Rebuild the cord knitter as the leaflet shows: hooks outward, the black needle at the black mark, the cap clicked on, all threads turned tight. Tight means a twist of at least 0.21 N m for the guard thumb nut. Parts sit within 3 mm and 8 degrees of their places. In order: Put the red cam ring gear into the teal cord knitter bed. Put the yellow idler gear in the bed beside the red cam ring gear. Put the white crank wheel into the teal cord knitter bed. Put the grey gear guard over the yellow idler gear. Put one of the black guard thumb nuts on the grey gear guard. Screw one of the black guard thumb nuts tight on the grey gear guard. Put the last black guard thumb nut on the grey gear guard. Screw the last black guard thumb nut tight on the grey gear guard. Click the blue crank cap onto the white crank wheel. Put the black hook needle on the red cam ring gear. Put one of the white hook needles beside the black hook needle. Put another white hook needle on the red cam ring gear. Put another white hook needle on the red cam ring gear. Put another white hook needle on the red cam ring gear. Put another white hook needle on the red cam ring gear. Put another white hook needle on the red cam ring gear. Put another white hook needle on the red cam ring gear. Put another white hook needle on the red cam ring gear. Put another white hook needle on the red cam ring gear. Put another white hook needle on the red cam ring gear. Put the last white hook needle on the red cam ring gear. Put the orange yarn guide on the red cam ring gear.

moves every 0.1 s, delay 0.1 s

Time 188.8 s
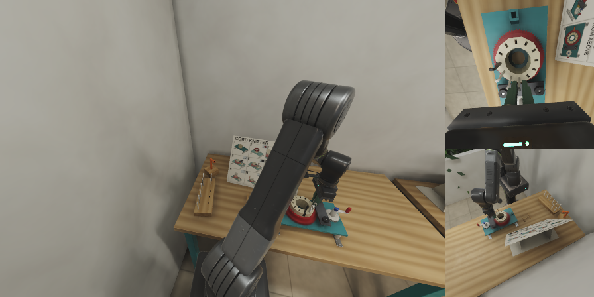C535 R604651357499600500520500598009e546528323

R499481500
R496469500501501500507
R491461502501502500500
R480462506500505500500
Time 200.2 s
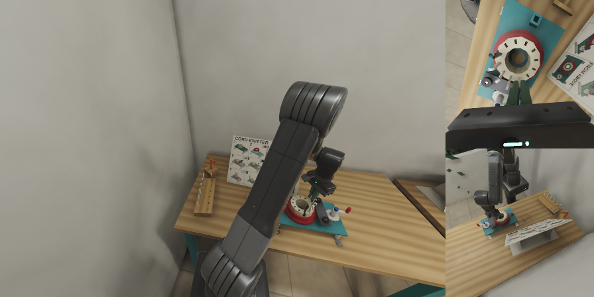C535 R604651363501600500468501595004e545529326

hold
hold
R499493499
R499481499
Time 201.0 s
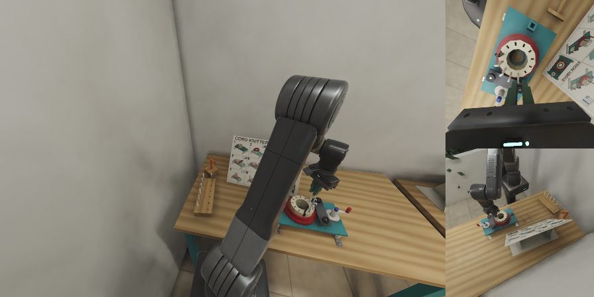C535 R602639363501600500467500594009e540525321

R454483518500490500500
R449493521500488501500
R449501521500487501500
R449507521500486500500
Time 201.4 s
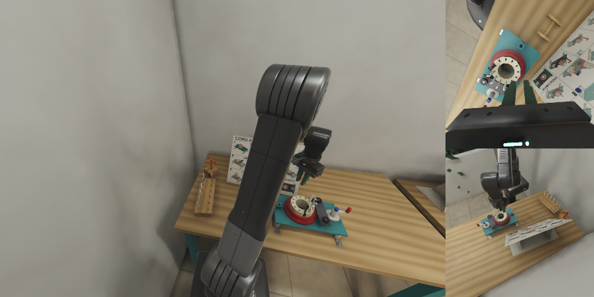C535 R585631371501600500454500589016e529520318

R449509521500485500500
R449510521500485501500
R449511521500484501500
R449511521500483501500
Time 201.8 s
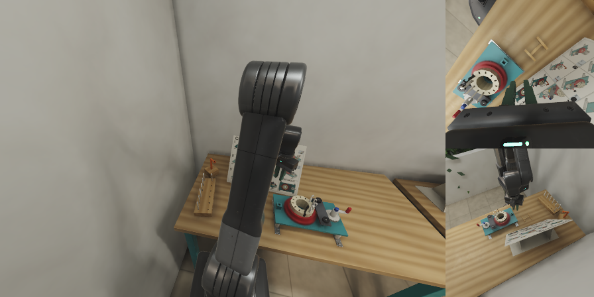C535 R564635380501600500436500577016e520519320

R449511521501483501500
R449511521501483500500
R449511520500483500500
R450511521500483501500
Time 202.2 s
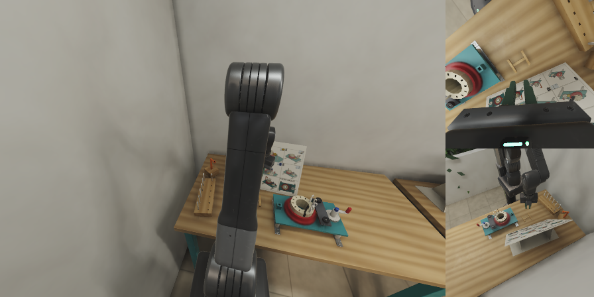C535 R542640389501600500419500558016e513520325

R450511521500483501500
R450511521500483501500
R450511521501484501500
R450511521501485501500
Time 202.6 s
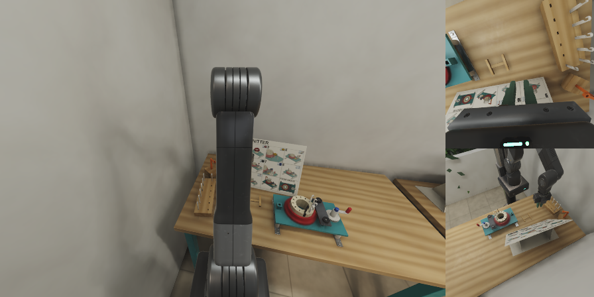C535 R521644398501600499407501536016e505523332

R450511521500487500500
R450512521500488500500
R452514520501489501500
R455516518501490501500
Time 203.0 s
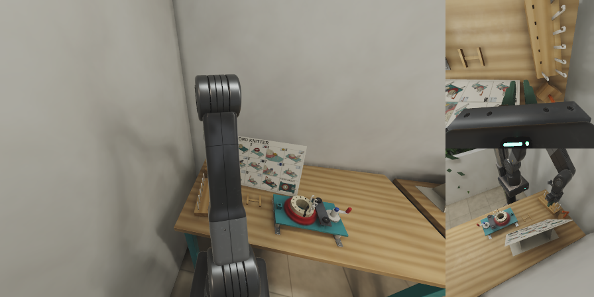C535 R499650407501600499401501516016e495528339

R464516515500492501500
R476515510500495501500
R488511505
R496505501
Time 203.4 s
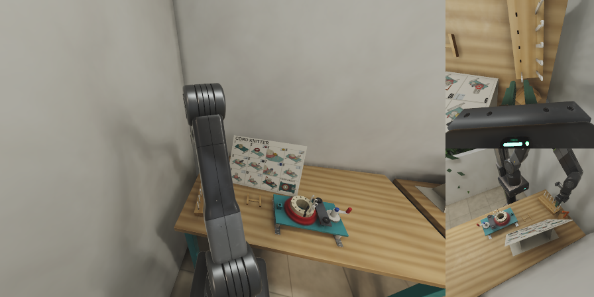C535 R484657414500600500400500505016e487534346

hold
hold
hold
hold
R501499499
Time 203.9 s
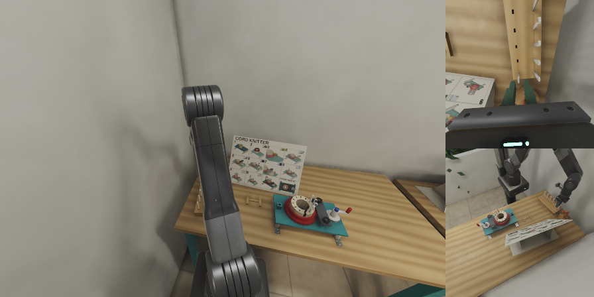C535 R483658414500600500400500504016e486535347

R502499499
hold
hold
hold
R501509498
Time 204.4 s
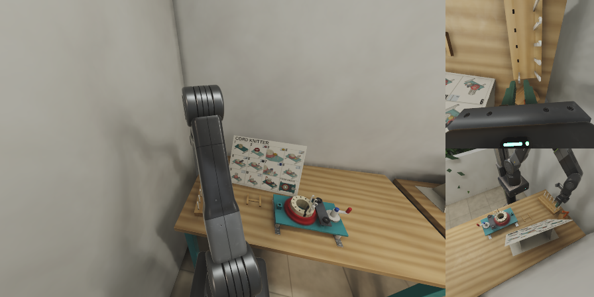C535 R483658414500600500400500505016e486535347

R502517498500500499500
R502519498
R501516498
R500511498
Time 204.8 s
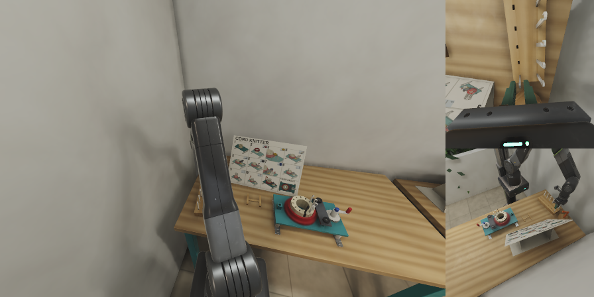C535 R483665414501600500400501505016e485537350

R500508499
R501505499
R501504499
hold
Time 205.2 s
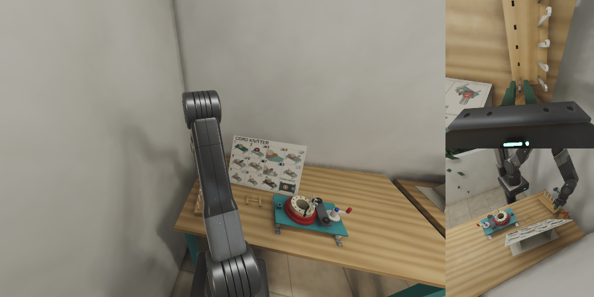C535 R483668414501600500400501505016e485540353

hold
R500499499500500500484
hold
hold
hold
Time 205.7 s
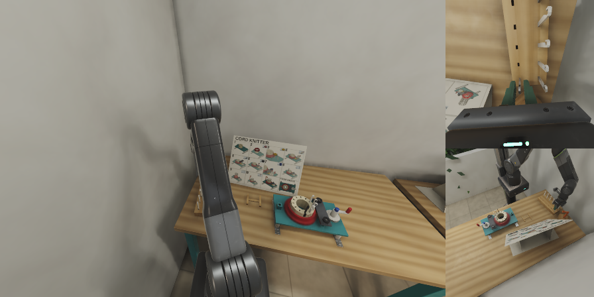C535 R483669414501600500400501505015e484540353

hold
hold
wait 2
R501487499
R501474499
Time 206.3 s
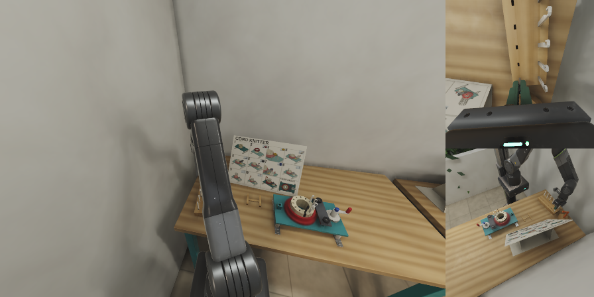C535 R483668414501600500400501505004e484540353

R503462499501503500500
R507458498500507500500
R518456495500513500500
R530458492500520500500
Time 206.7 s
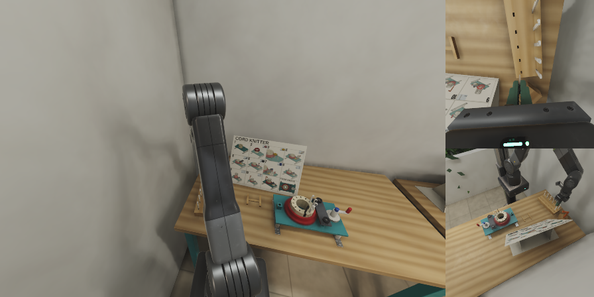C535 R485652413501600500401501512004e487533345

R541465490500528500500
R548474488500534500500
R551482488499538500500
R550488488500540500500
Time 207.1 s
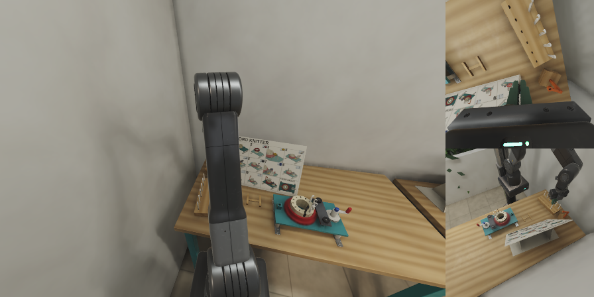C535 R503639409500600500415500553004e496526336

R548492488500542500500
R546494488500542500500
R545496489499542499500
R543497489499542499500
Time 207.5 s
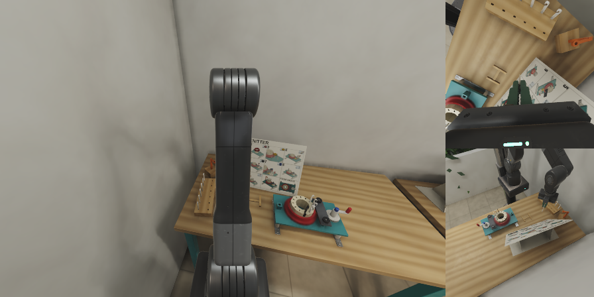C535 R523636405499600500461500592004e505523332

R542496490500542499500
R541496490500542500500
R541496490500542500500
R540496489500542499500
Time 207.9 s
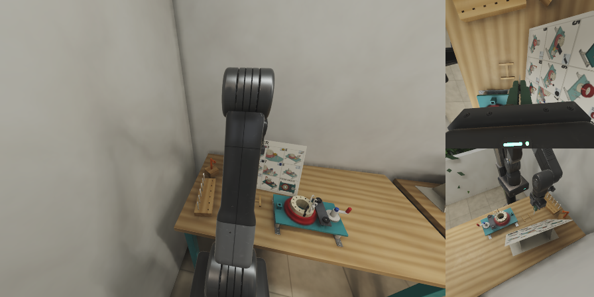C535 R541634401499600500523500597004e512523331

R540496488500542499500
R540496488500542500500
R541496487500542500500
R541496485500542499500
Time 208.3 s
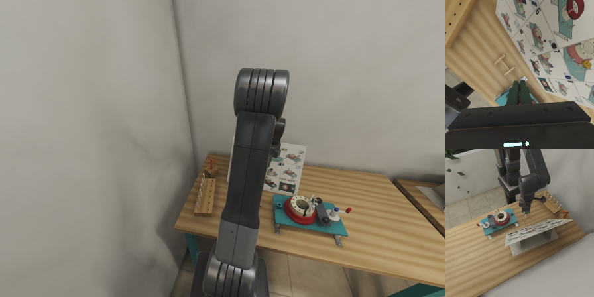C535 R559633397499600500575501566004e519523330

R541496482500542499500
R541496480500542500500
R542495477500542500500
R542495473500541500500
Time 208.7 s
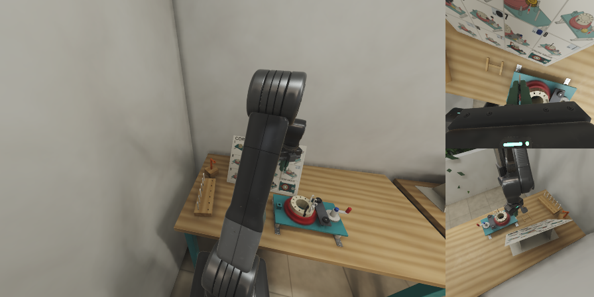C535 R576632389499600500600501509004e526524328

R541496467500540499500
R539498462499538499500
R535506462499533500500
R529515467500527500500
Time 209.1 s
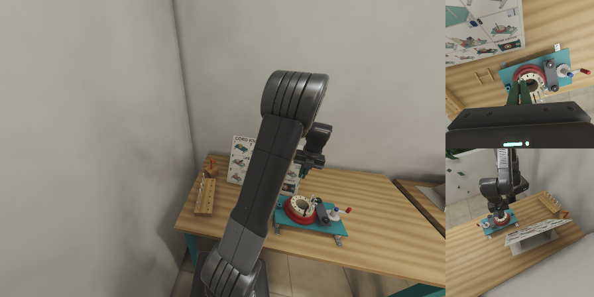C535 R594631375500600500588500453004e534524324

R519520478500517499500
R508519489500509499500
R501511496
R499503499500501500500
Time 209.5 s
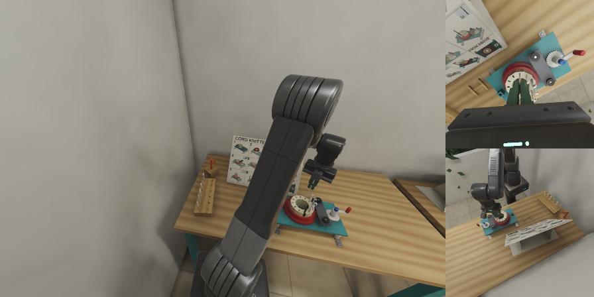C535 R601639367500600500575500434004e540525323

hold
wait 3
R497499500
hold
hold
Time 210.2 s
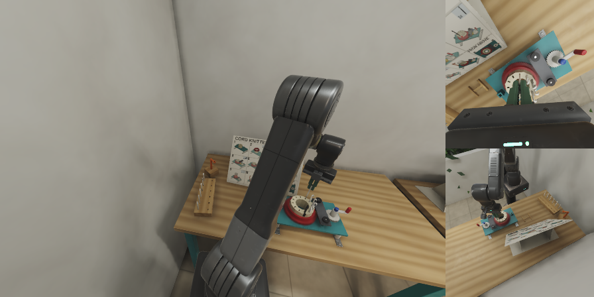C535 R601639367500600500575500434004e540526323

hold
R499501499
R499503498
R499504498
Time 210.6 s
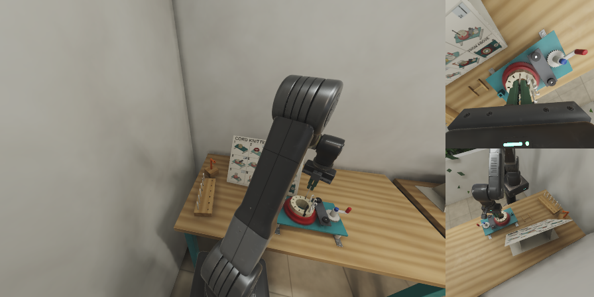C535 R601640368500600500575500434004e540526324

R499506499
R499509500
R499512500
R498513499
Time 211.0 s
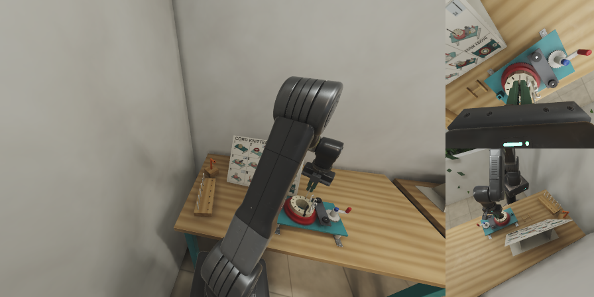C535 R601643367500600500575500434004e541527325

R499513499
R499513499
R499512499
R499509499
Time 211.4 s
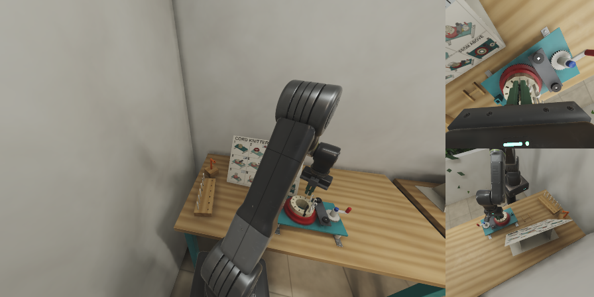C535 R601649367500600500575500434004e543529327

R498504499
R499501499
hold
hold
R499499500500500500510
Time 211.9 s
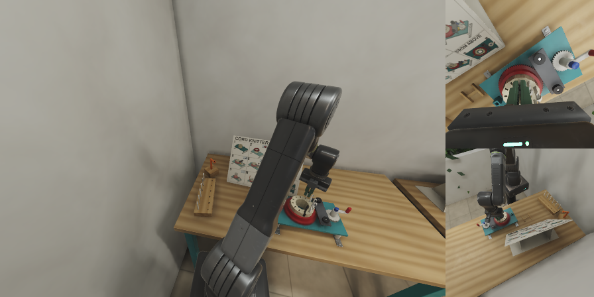C535 R601651367500600500575500434004e544530328

R498499500500500500506
hold
R499499499
R499493499
R499481499
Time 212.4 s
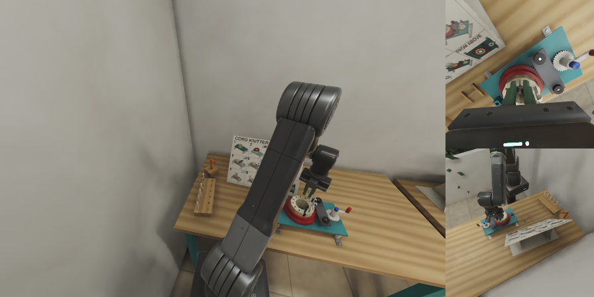C535 R601651367500600500575500434011e544530328

R496468499500500499507
R490460499500499500500
R477462499500498500500
R462471498500496500500
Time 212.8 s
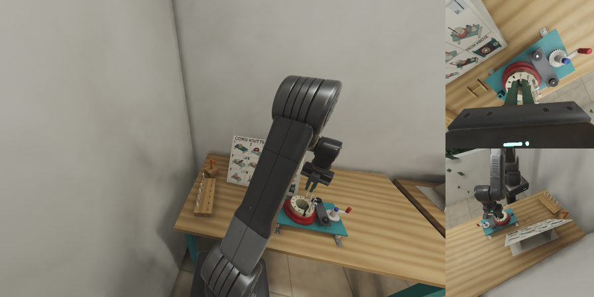C535 R599640367500600500576500435009e539525323

R450483498500494500500
R445493498500493500500
R444502499500493500500
R443507499500492501500
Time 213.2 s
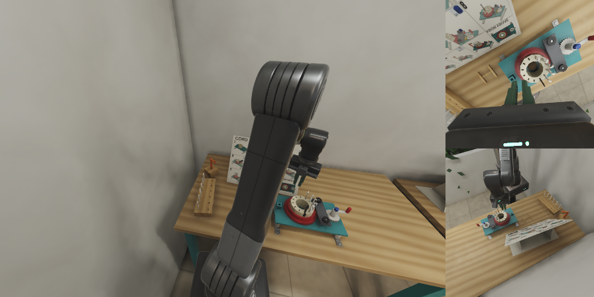C535 R580631367501600500580500441016e526518315

R444509498500492501500
R444510498500491500500
R444511498500491500500
R444511499500491501500
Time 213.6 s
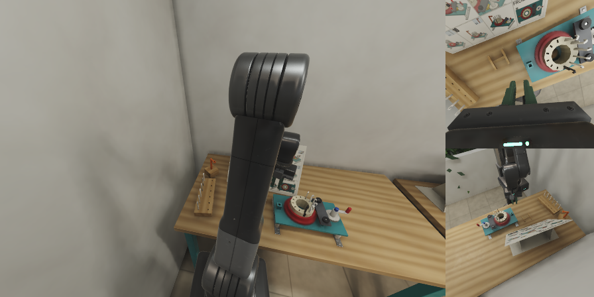C535 R557635366501600500587499451016e516515310

R445511499500490501500
R445511499500490501500
R445511499500490501500
R445511499500490501500
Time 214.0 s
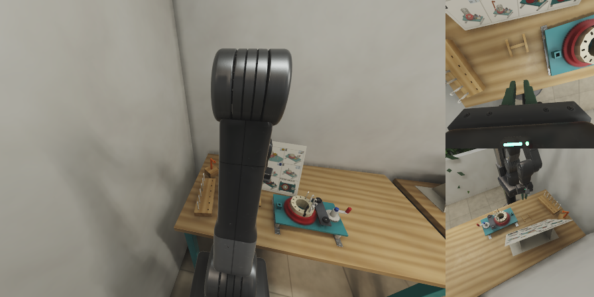C535 R533640366501600500593499464016e508514307

R445511499500491501500
R444511499500491501500
R444511499500491501500
R445511499500491501500
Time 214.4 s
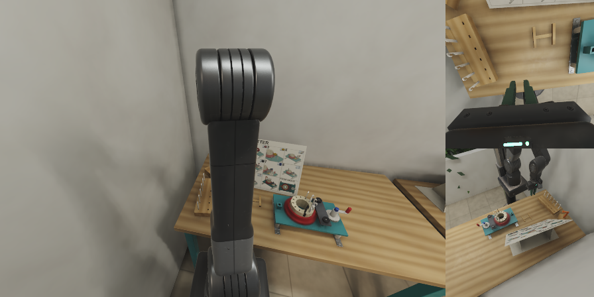C535 R513644366501600500597499475016e502514307

R445512499501492501500
R445513499500493501500
R447514500500494501500
R449516500500495501500
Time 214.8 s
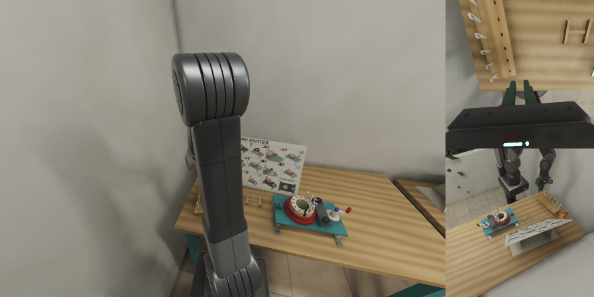C535 R490649365501600500599499487016e493516311

R458517500500496501500
R472516500500497501500
R486512500
R495506500
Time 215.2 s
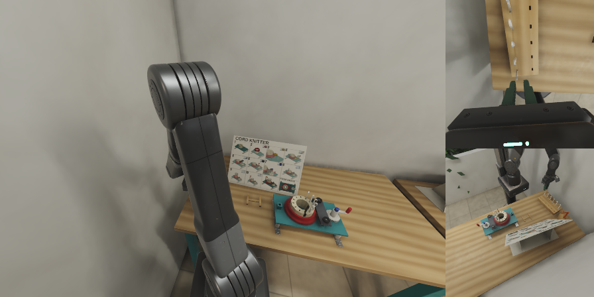C535 R469657365501600500600499495016e483520317

hold
hold
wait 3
R502500500
hold
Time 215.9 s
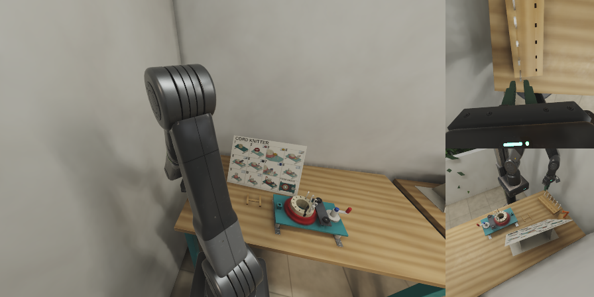C535 R468658365500600500600500495016e481520318

hold
hold
R502508500
R502517500500499500500
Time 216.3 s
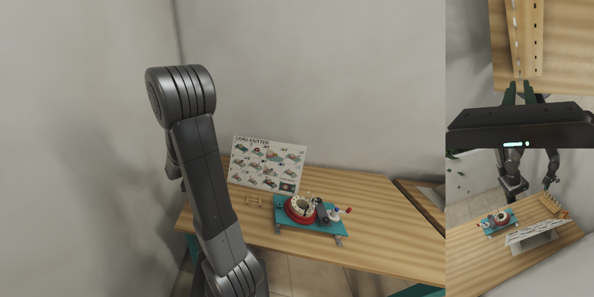C535 R468659365500600500600500495016e481521318

R502519500
R501515499
R501511499
R501508499
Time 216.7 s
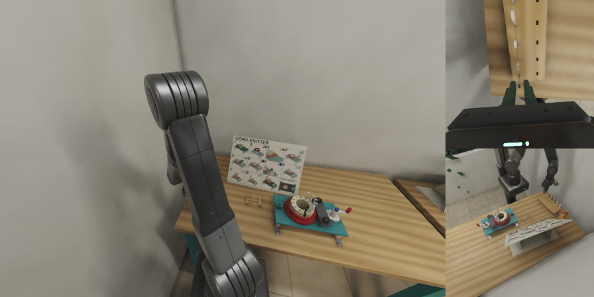C535 R469666365500600500600500496016e477524324

R501506500
R501504500
hold
hold
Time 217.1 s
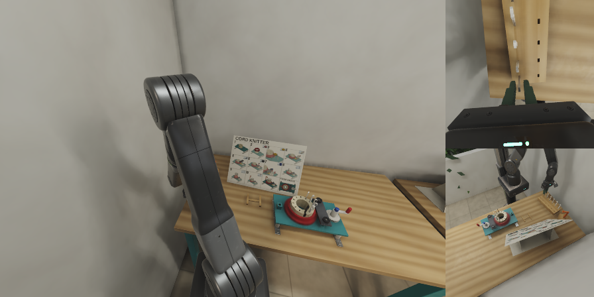C535 R469668365500600500600500496016e475526327

R500499499500500500484
hold
hold
R501500499
hold
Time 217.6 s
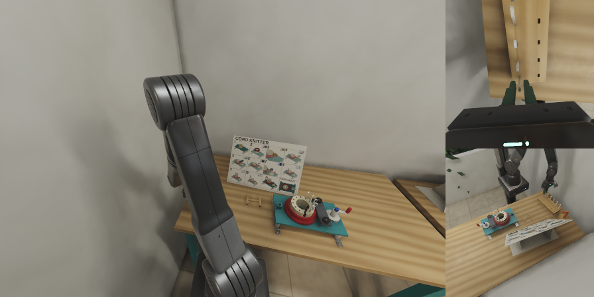C535 R469668365500600500600500496015e475526327

hold
hold
hold
R501488500
R501474500500501500500
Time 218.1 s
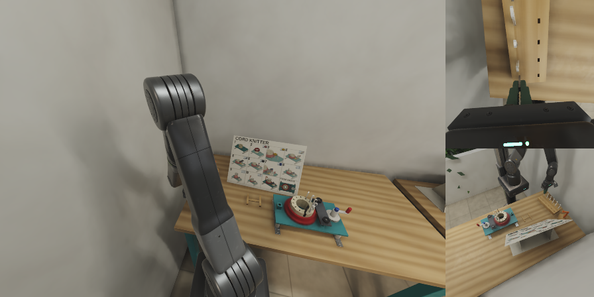C535 R469668365500600500600500496004e475526327

R503463499500503500500
R507458500500506500500
R517456503500511500500
R529458506500517500500
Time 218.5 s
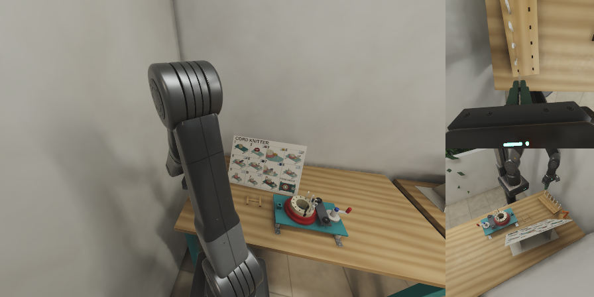C535 R471652365500600500599500489004e484519316

R541466507500523500500
R548475509500528500500
R552483510500533499500
R554488510500537499500
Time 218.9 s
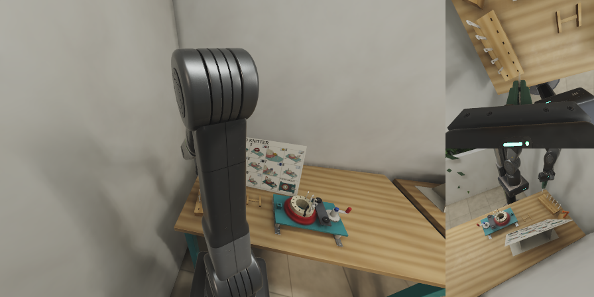C535 R488639369499600500589501455004e496514305

R554493510500540499500
R554495511500542499500
R552496511500542499500
R551497510500542499500
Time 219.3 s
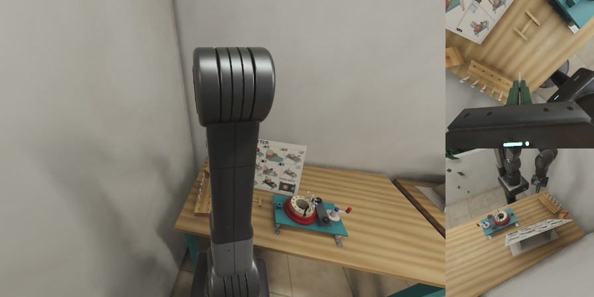C535 R511635373499600500549500413004e502514305

R550497509500542499500
R549497509500543499500
R548497509500543499500
R548497508500542499500
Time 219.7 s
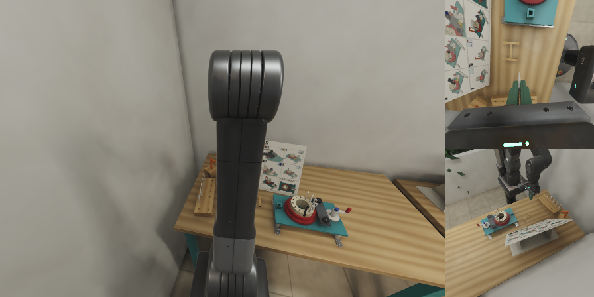C535 R531634377500600500489500401004e507515310

R549497507500542499500
R550497505500542500500
R552497503500542500500
R553496501500542499500
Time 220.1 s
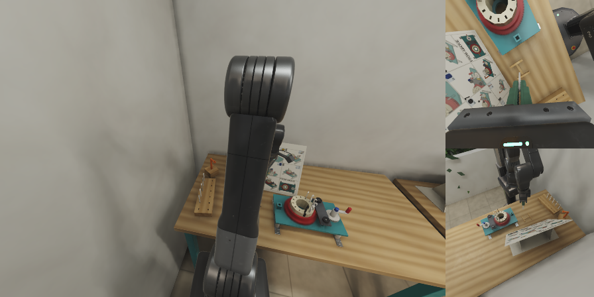C535 R552632380499600500433499426004e514517315

R554496497500541499500
R554496492500539499500
R554496486500537499500
R552499482500534499500
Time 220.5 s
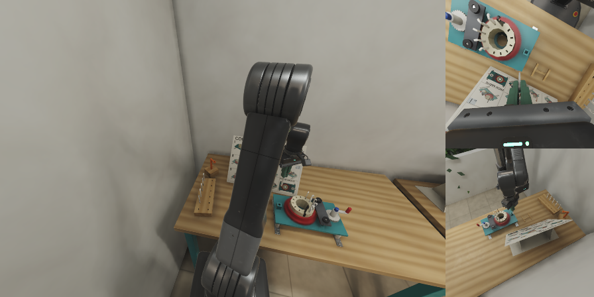C535 R575631378499600500403500476004e524520320

R547507481500528499500
R540515482499522500500
R525520488500514500500
R512519494500507499500
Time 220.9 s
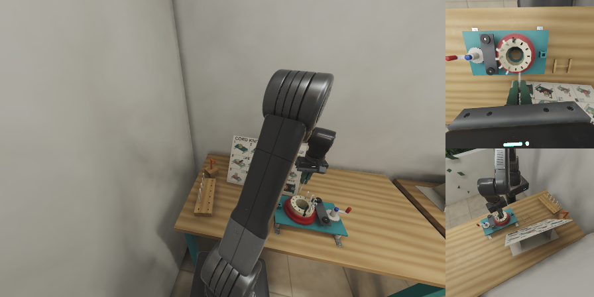C535 R594635371499600500401499515004e534523322

R502512498500503499500
hold
hold
hold
hold
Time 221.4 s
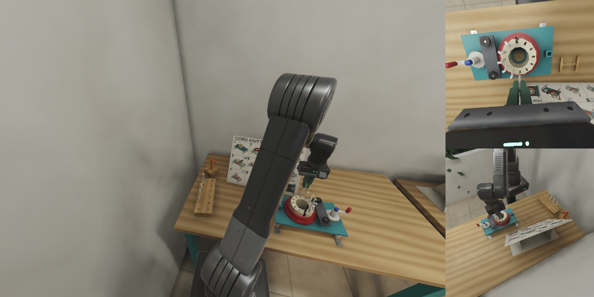C535 R596639370500600500402500519004e538525324

R498499499
R497499499
hold
R498499499
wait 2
R499500498
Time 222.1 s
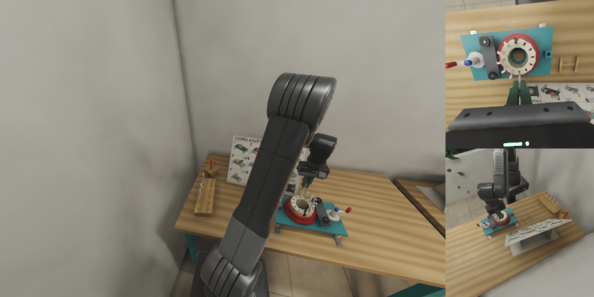C535 R595639370500600500402500519004e537525324

R499502498
R499504498
R499506499
R499509499
